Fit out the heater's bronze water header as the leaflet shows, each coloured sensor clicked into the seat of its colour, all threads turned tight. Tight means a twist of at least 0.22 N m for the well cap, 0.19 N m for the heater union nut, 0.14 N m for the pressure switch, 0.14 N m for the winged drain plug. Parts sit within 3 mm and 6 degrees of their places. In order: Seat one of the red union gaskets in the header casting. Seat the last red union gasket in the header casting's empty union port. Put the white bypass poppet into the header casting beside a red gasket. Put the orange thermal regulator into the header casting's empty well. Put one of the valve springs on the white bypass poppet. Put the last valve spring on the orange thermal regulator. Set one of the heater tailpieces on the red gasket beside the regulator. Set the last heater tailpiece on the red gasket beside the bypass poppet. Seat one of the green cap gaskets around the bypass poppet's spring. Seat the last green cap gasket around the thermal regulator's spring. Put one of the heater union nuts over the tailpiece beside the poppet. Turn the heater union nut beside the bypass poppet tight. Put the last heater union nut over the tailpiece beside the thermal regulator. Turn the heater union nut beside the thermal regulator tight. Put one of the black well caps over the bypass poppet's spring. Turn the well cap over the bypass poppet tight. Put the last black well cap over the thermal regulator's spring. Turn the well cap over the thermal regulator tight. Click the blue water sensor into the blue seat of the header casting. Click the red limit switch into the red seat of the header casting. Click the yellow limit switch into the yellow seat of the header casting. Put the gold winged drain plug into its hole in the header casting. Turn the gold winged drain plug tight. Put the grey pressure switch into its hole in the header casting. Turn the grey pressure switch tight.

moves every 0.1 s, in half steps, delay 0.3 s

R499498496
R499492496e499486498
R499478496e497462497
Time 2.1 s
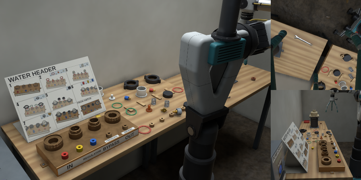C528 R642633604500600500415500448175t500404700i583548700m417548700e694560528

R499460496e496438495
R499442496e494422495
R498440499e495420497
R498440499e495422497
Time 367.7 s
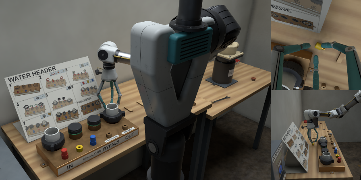C528 R471685553502599486591504542036t500475699i521512700m479513700e553619525

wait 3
R500508494514500498500
R500520492526500497500
R501532489530500495500
R499536490524500497500
R500536494e504508493
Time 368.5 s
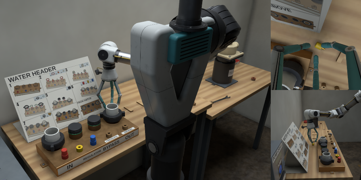C528 R471685553503599490591502542036t500475699i521512700m479513700e554620524

R499528496
R499516498
hold
hold
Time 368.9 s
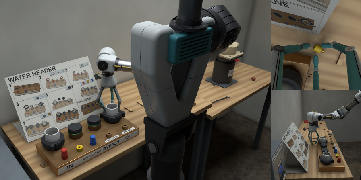C528 R471691553505600502591495542036t500475699i521512700m479513700e555622522

hold
hold
Rt500506500i495497500m505497500
Rt500511500i490494500m510494500
Rt500512500i489494500m511493500
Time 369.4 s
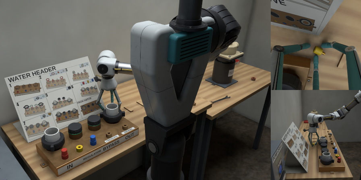C528 R471693553504600502591495542036t500475699i521512700m479513700e555622522

R499498498t500502499i497498499m503498499
Rt500503497i490495495m510495495
Rt500509495i481491491m518491491
Rt500515494i476489489m523488489
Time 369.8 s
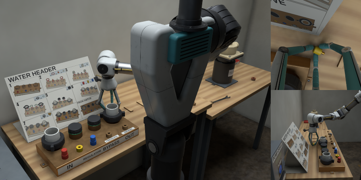C528 R471693553505600502591495542019t500487699i516507701m484508701e555622522

Rt500513495i477490490m523489490
R501488498t500512496m523490491
R501474498
R499450496
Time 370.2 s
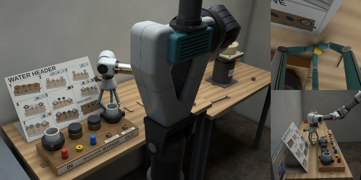C528 R471693553504600502591495542015t500488697i514505698m486506698e555622522

R496424495
R484402482
R464392461e467480516
R442394436e442484508
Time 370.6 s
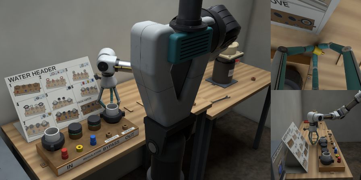C528 R471687553504600502591495542015t500489697i514505698m486506698e555621523

R422404418e420486498
R413416407e409490487
R407424402e401488481
R410430405i476491491m523491491e407478487
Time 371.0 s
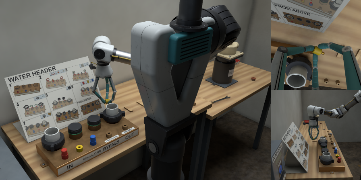C528 R465672547504600502591495542015t500489697i514505698m486506698e551619524

R419438413e418466499
R431444426e431458506
R443456440e443460506
R458468456e459470503
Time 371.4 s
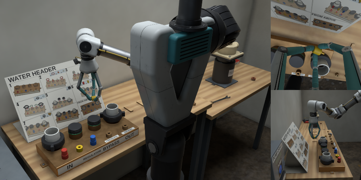C528 R449659530504600502591495542015t500489697i514505698m486506698e532615522

R476480474
R490490486
hold
Rt500510497i476491490m524491491
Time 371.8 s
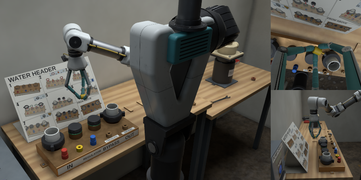C528 R441653522505600502591495542015t500489697i514505699m486506698e524610522

hold
hold
hold
B496500500
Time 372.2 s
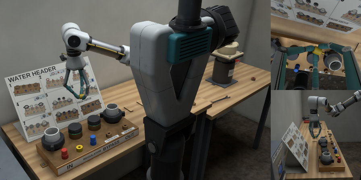C528 R440653522504600502591495542015t500489697i514505698m486506698e524610522

B485500500
Ri475492490m524491490 B470501499
B456502499
B446502499
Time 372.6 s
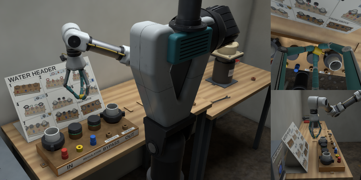C528 R441654521505600502591495542015t500489697i514505698m486506698e525610521

B443502499
B445502499
B453501500
B466501500
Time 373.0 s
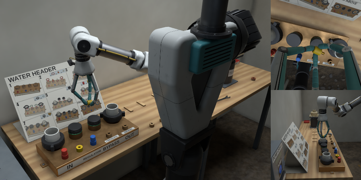C528 R456653503504600502591495541015t500489697i514506699m486506698e539610504

B482500500
Ri475492490m525492490
hold
hold
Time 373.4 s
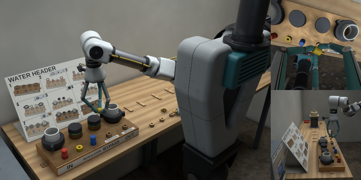C528 R465653491504600502591495541015t500489697i514506699m486506698e548610492

hold
hold
hold
R499498496502494499500
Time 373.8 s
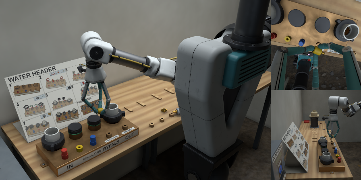C528 R465653492504600502591495541015t500489697i514506699m486507698e548610493

R497500488509466504500
R494504479517432508500
R492508471525404507500
R491508469530392504500i474493490e523476529
